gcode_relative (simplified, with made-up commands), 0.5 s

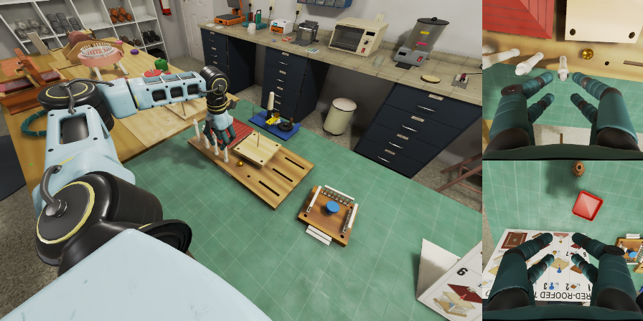R 379 -367 320, 0 0 -100, -17 99 0, 26, tips 19 -22 131, 19 21 131, -19 22 131, -19 -21 131. L 425 451 142, 0 0 -100, 13 -99 0, 26, tips 19 21 131, 19 -21 131, -19 -21 131, -19 21 131. Base. Camera 110 55 591, 49 46 -74, 68 -73 0

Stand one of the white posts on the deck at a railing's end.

T1 G91 G1 X0.0 Y0.0 Z0.0 A0.0 B0.0 C0.0 S26.0
T2 G91 G1 X0.4 Y-0.5 Z-0.9 A0.0 B0.0 C0.0 S15.7
T2 M100 (thumb) 0.0 -5.5 0.1
T2 M100 (index) 0.0 5.3 -0.5
T2 M100 (middle) 0.0 4.7 0.1
T2 M100 (ring) 0.0 -4.9 -0.1
